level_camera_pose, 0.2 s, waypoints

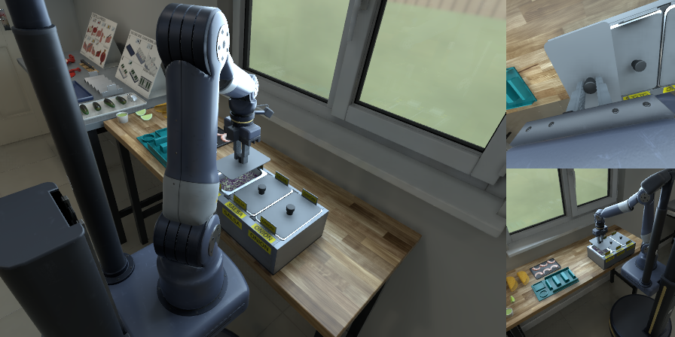R -7 523 778, 1 100 -1, 69 -1 -73, 22. Base. Camera 1565, 3 59 81, 100 -6 0
R498631445501600499569499427022 B500500500

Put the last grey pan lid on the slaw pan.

R496632444500600499568499427000 B500499500
